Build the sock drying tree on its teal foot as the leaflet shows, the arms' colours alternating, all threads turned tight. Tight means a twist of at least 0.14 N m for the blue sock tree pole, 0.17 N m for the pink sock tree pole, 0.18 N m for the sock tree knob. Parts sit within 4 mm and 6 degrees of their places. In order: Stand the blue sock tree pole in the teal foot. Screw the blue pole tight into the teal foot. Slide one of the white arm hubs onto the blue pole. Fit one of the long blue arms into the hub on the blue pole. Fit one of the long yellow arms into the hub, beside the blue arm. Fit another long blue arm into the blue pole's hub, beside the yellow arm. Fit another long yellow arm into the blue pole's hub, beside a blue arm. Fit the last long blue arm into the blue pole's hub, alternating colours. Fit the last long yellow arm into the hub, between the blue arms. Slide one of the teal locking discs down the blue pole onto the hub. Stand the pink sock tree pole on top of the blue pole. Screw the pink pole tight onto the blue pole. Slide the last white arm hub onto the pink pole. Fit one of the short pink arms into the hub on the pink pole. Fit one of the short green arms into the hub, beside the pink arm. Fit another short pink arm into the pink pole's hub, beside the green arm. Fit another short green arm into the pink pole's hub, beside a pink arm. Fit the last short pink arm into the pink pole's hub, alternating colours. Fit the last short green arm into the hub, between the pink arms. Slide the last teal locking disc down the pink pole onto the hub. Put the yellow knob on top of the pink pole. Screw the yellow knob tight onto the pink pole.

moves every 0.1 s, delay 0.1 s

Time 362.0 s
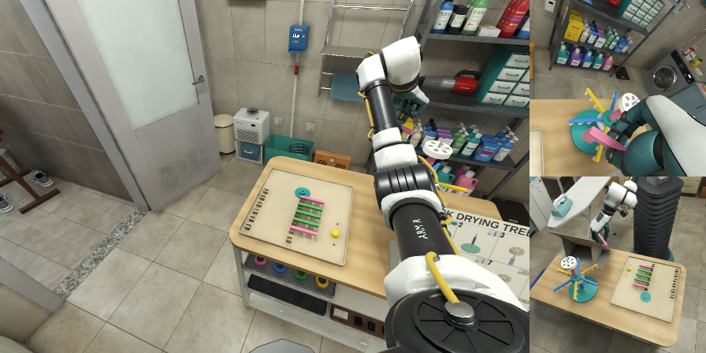C542 R594587411500600500588501547006t515536624i523557626m506558625r490542556l478542551e560579330 E470542

hold
hold
hold
R499498497
hold
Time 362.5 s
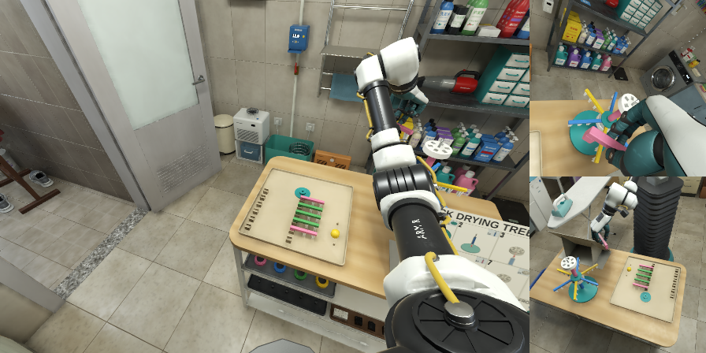C542 R594587411500600500588500547006t515536624i523557626m506558625r490542556l478542551e560579330 E470542

hold
hold
B501499499
B506495490
B515486473
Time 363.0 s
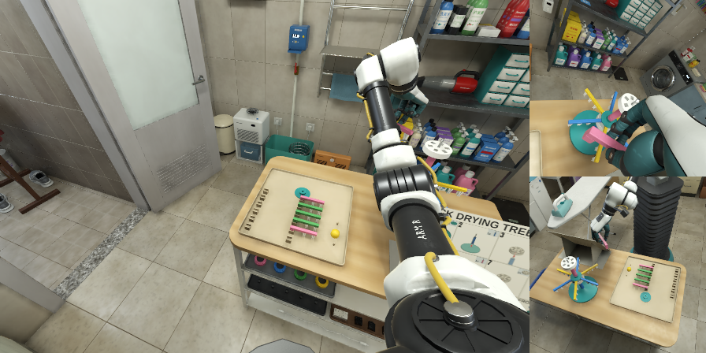C542 R594587411500600500588500547006t515536624i523557626m506558625r490542556l478542551e560579330 E470542

B526475455
B533467443
R501503506499500501500 B536464438
B534466440
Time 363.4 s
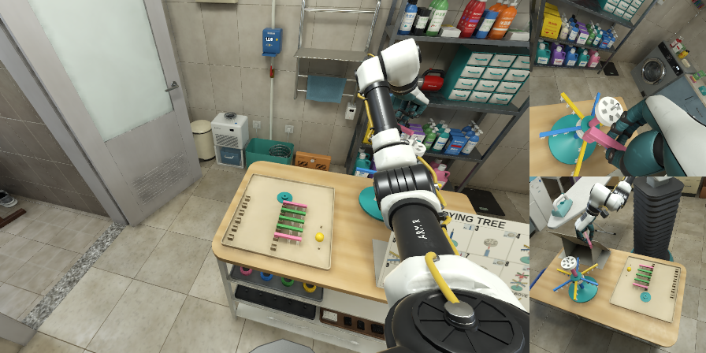C541 R595586412501600500589499546006t515536624i523557626m506558625r490542556l478542551e561579332 E470542

B530471448
B521480463
B510490481
hold
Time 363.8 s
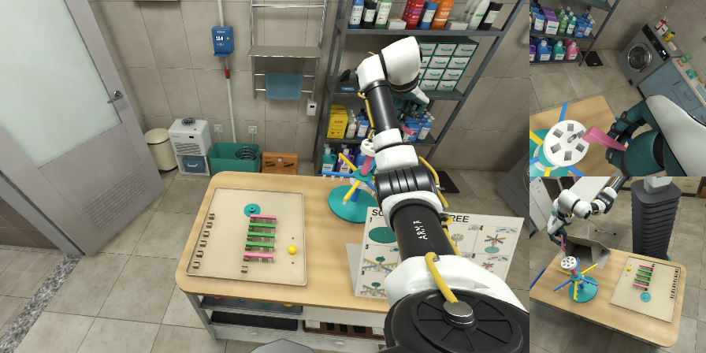C542 R593587409499600499588501547006t515536624i523557626m506558625r490542556l478542551e560579327 E470542

hold
hold
hold
hold
